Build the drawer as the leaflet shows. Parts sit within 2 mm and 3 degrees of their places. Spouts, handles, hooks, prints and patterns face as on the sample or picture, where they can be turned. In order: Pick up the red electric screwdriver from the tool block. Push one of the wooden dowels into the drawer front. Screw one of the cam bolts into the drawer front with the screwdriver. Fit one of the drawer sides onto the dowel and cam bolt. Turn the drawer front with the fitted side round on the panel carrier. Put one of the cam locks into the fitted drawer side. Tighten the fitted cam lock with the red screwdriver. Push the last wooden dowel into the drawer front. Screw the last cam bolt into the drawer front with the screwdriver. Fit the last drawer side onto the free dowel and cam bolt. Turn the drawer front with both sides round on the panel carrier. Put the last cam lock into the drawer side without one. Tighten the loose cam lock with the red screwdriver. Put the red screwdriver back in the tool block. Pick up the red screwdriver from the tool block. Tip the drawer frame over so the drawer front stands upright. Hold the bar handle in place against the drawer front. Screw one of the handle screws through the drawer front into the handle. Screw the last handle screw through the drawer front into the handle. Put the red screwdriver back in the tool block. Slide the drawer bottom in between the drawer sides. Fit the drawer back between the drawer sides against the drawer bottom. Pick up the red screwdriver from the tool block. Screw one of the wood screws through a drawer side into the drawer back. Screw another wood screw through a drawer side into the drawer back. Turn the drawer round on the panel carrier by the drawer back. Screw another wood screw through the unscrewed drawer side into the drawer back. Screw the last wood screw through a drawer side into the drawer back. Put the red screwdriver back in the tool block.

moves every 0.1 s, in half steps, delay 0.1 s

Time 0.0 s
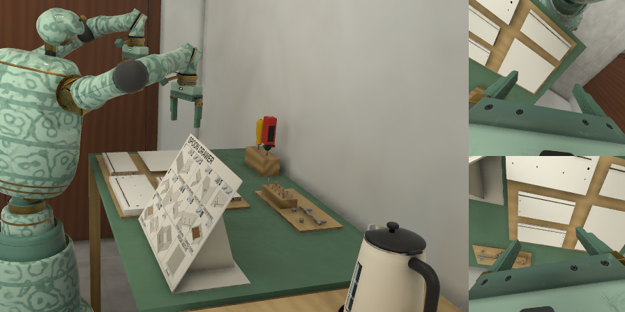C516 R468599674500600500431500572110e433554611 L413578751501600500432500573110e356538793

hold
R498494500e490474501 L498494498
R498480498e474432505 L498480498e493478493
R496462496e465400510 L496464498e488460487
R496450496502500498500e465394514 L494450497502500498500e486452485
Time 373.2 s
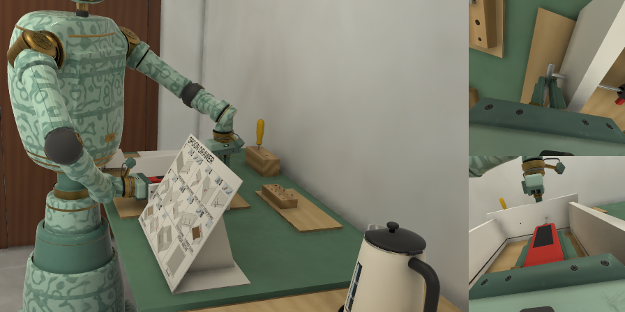C516 R463641645591501542542498409042e399594569 L502641670506599510409509459011e471586730

hold
hold
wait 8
R521494508 L483500490497502505500
R515494506 L487498494498502503500
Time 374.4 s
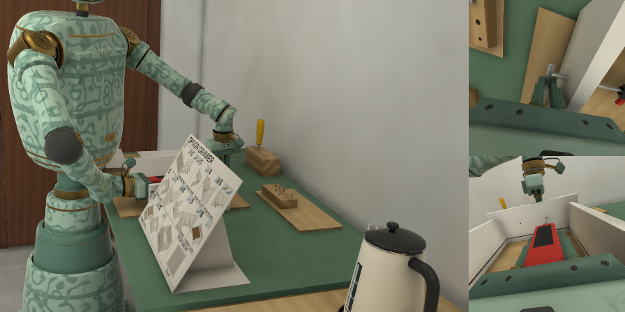C516 R463641645591501542542498409042e400594569 L502641670506599510409510459011e471586730

R511494505 L492498497499500502500
R506494502 L498498499500500500510
R500494500 L498498499500500500504
R492494497
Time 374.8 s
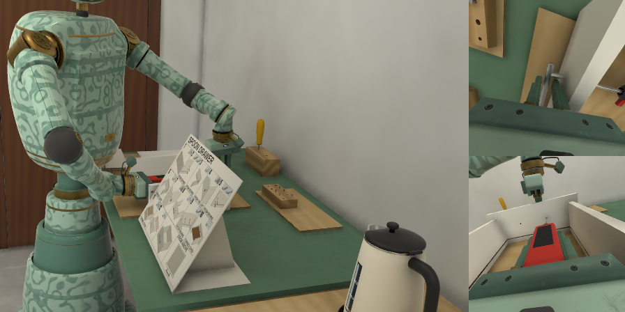C516 R463640645591502542542500409042e399594568 L502641670506599511410510459017e471585730

R487496493 L499500502493500503500
R486496492 L499500502489500505505
R490498497 L497500500487500505500
R493498500 L498500499487502505500
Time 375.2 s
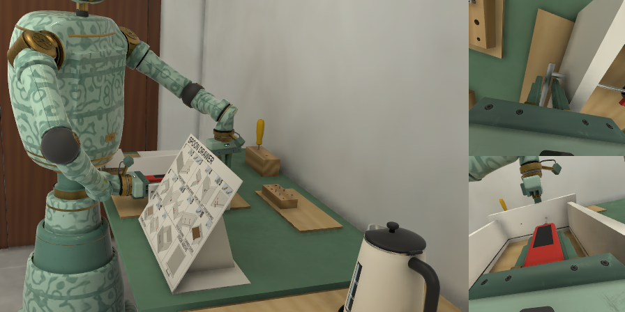C516 R461640644591502541541500409042e398593567 L502641669504600504409505458020e471586733

hold
hold
hold
hold
hold
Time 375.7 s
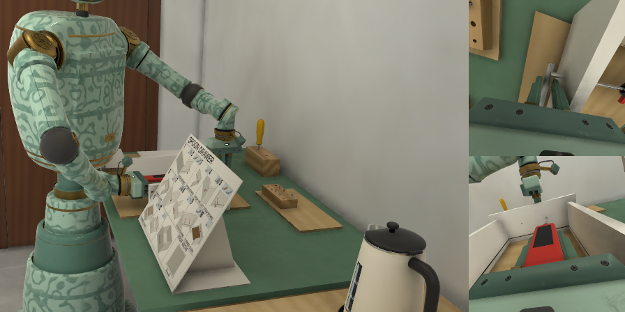C516 R460640644591502541541500409042e397593567 L502641669503600501409503459020e470587734

L499480502
L498458503499500502480
L492442511
L481436523
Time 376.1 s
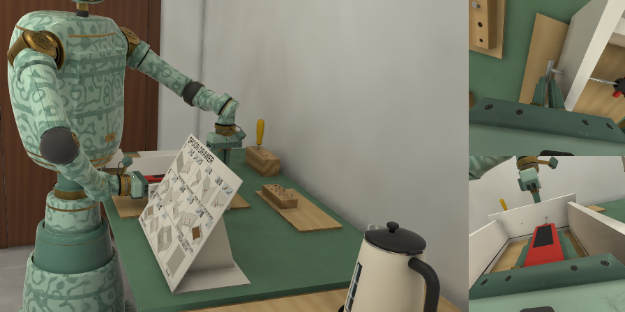C516 R460640644591502541541500409042e397593567 L501633670502600500409502459000e472583737

L466438534500498500500
L453448538
L443470535
L442494530
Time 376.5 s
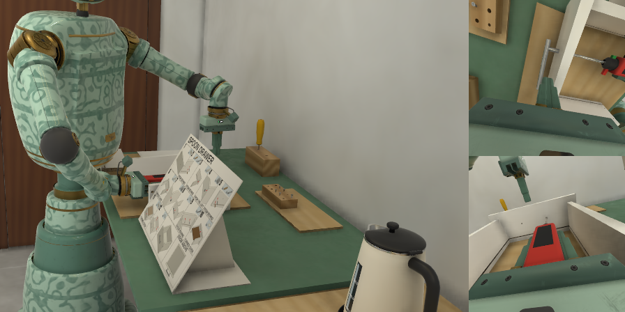C516 R460640644591502541541500409042e397593567 L492623678503600500409502458000e474578747

L456508520
L474514513
L487510505
hold
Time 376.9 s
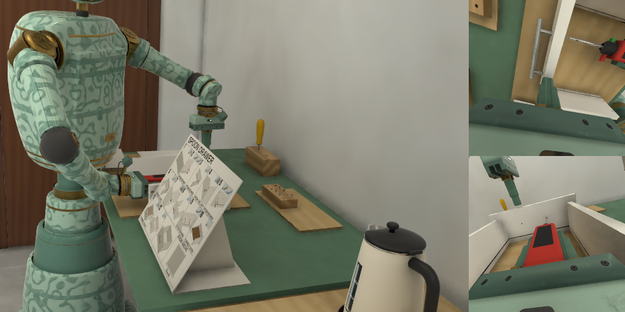C516 R460640644591502541541500409042e397593567 L486625681502600500409502458000e472579751

hold
L499498502
L499500502
L500502500
L500506500
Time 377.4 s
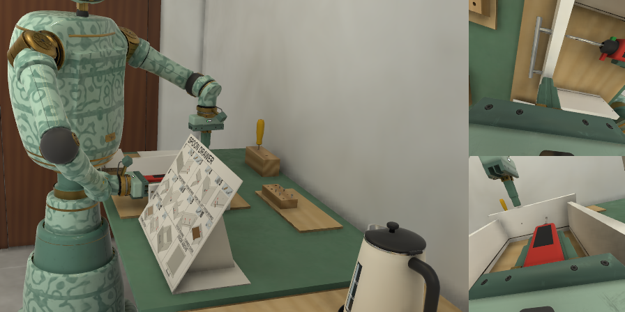C516 R460640644591502541541500409042e397593567 L486625681502600500409502458000e472579751

L500508500
L499508502501500498500
L499508502
L500498500500500500500
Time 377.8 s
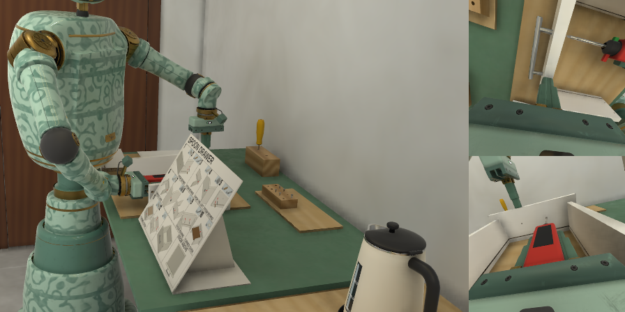C516 R460640644591502541541500409042e397593567 L486626681503600500409503458000e472580751

hold
L499500502
L497500500
hold
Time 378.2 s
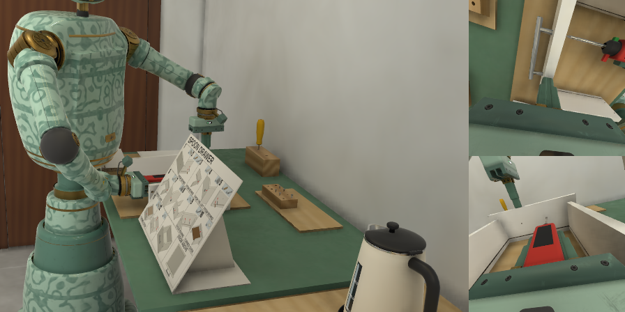C516 R460640644591502541541500409042e397593567 L486626681502600500409502458000e472580751

hold
hold
L499500502
hold
hold
hold
L500502500
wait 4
L509494509
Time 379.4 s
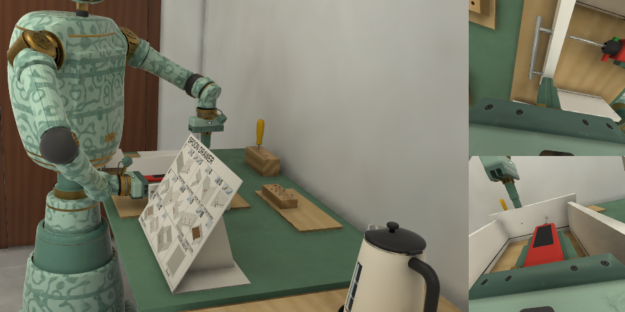C516 R460640644591502541541500409042e397593567 L486626681502600500409502458000e472580751

L519488518500502500500
L532492530
L539502535
L527526524
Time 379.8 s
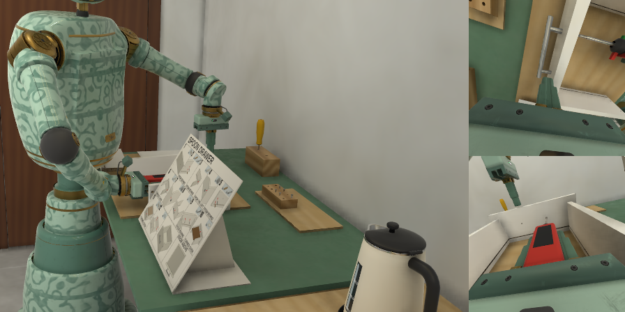C516 R460640644591502541541500409042e397593567 L491625685502600500409502459000e472578754

L512544511
L500544503
L497532500
L497518500
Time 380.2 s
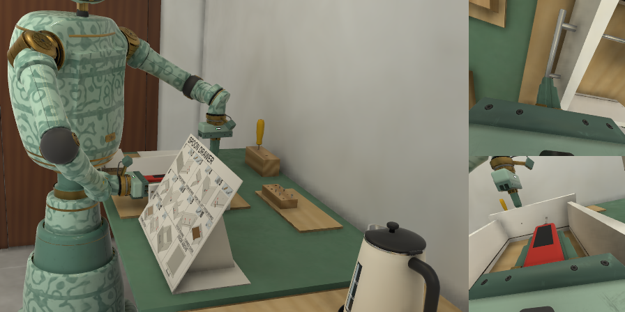C516 R460640644591502541541500409042e397593567 L494633688502600500409502459000e469582755

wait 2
L500498500
L500500500
L500502500
L500506500
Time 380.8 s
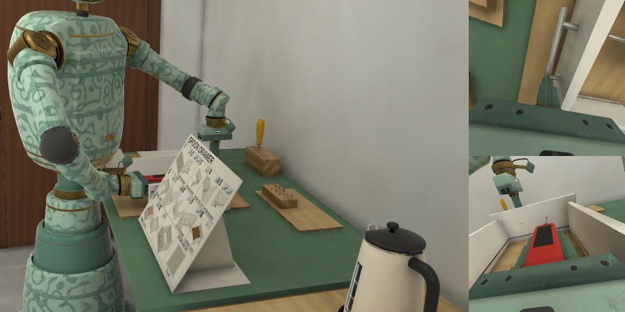C516 R460640644591502541541500409042e397593567 L494635688502600500409502459000e468583755

L500508500
L497510500
L497510500
L500508500
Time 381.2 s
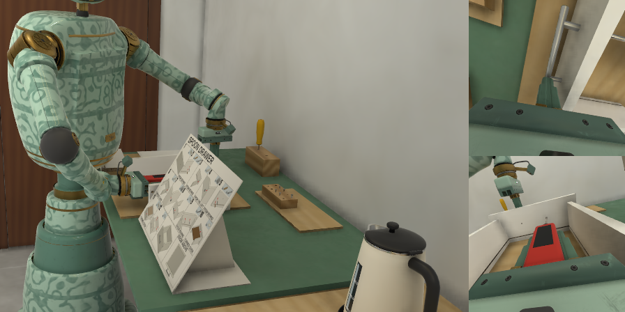C516 R460640644591502541541500409042e397593567 L494637688502600500409502459000e467585755

L500508500
L500508500
L500498500
hold
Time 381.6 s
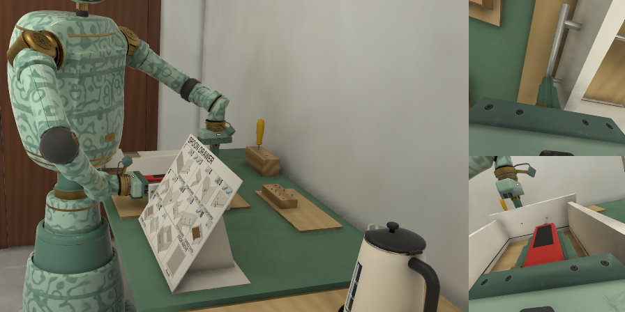C516 R460640644591502541541500409042e397593567 L494638688503600501409503459000e467585755

hold
hold
L497498500
hold
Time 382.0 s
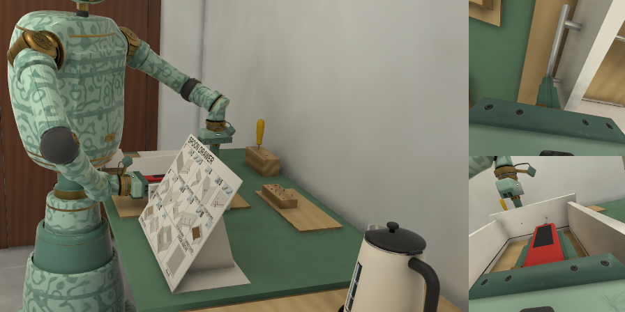C516 R460640644591502541541500409042e397593567 L494638688502600500409502459000e467585755

hold
L500500500
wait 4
L499500502
L499502502
hold
hold
hold
L498502499
L498504499
hold
hold
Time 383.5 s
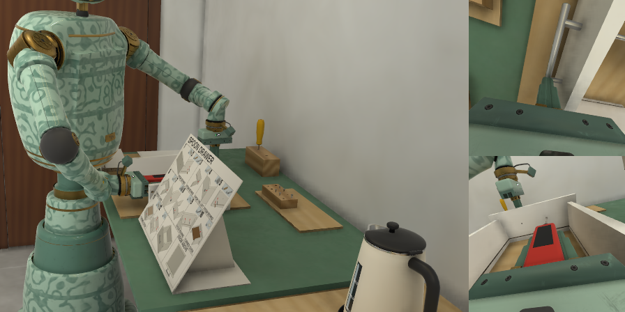C516 R460640644591502541541500409042e397593567 L494638688503600501409503459000e467585755

hold
hold
L498504499
hold
hold
hold
L498504499
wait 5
L498496499
L498486499
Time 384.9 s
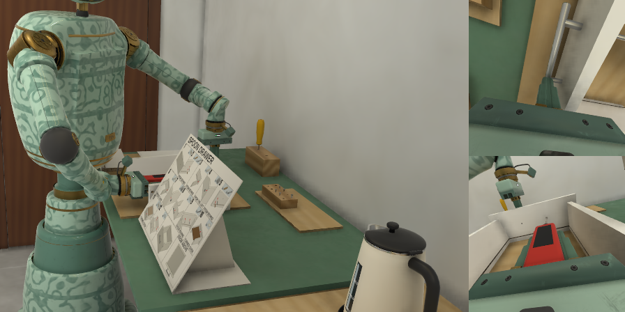C516 R460640644591502541541500409042e397593567 L494638688503600501409503459000e467585755

L500476500
L499472502
L499480502
hold
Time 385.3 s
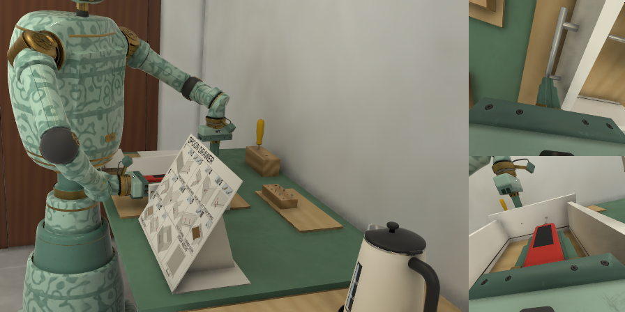C516 R460640644591502541541500409042e397593567 L494634688503600500409502459000e468583755

hold
hold
R482496494 L500480500
R468488487499500502500 L500462500
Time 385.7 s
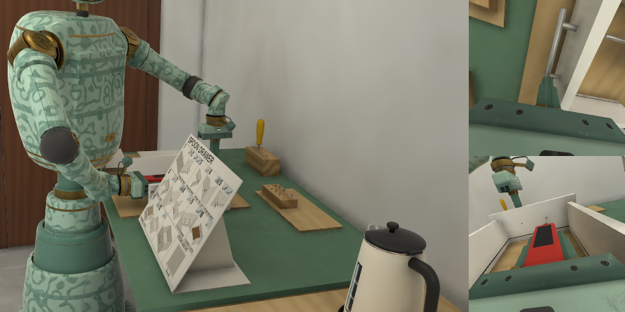C516 R459640644591502541541500409042e397593566 L494632688502600500409502459000e469582755

R472466487499500504500 L500448500
R486440492500500507500 L500444500503500500500
R501420498502500511500e503452465 L504452501
R513412502501502516500e512448469 L506466502503500500500
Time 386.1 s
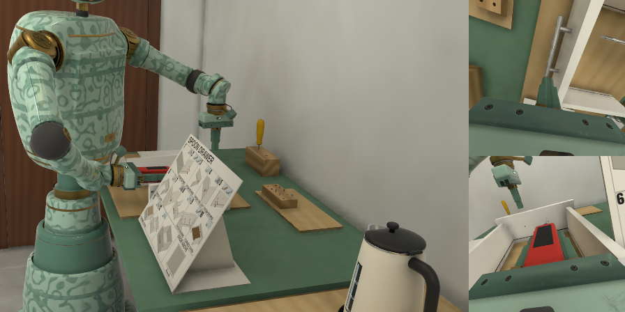C516 R455631642591507541541502409042e394589561 L494622688503600501409503459000e472576756

R526412509499504519500e523448477 L506480502
R538416512499504522500e535448488
R550424516500502524500
R552432517500502524500
